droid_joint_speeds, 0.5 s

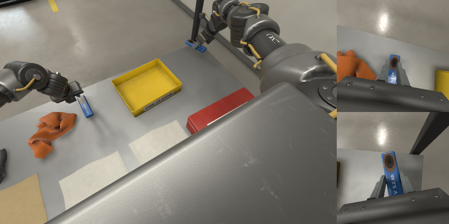R joints 74 39 -99 19 -46 27 64, 689 -580 75, 45 14 -88, 31 -95 0, 38. L joints 74 15 -90 67 -60 -33 133, 691 129 74, 46 0 -89, -1 -100 0, 19. Torso joints 793. Base. Head -31 61. Camera 107 -34 671, 41 -25 -88, -52 -86 0

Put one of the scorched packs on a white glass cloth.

[0.00, 0.00, 0.00, 0.00, 0.00, 0.00, 0.00, 0.70, -0.05, 0.02, 0.05, 0.19, -0.18, -0.09, 0.22, 0.41, 0.000, 0.000, 0.000, 0.000, 0.00, 0.00]
